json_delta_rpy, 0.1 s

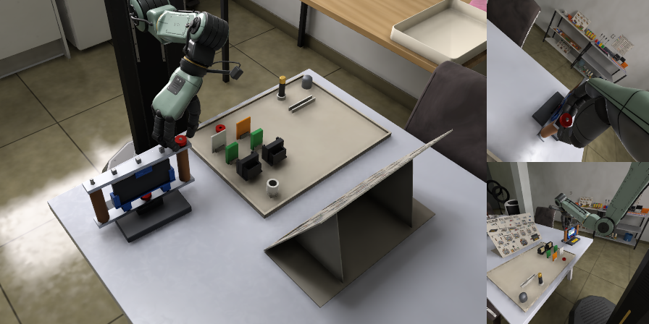R 557 153 953, 0 0 -100, 68 -73 0, 36, tips 18 29 149, 31 84 150, 8 84 149, -13 49 77. Base. Camera 1455 265 1778, -70 3 -71, 4 100 1

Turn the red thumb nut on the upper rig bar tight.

{"arm": {"rotation": {"roll": -0.1, "pitch": 0.1, "yaw": 8.5}, "grip": 0.32}}
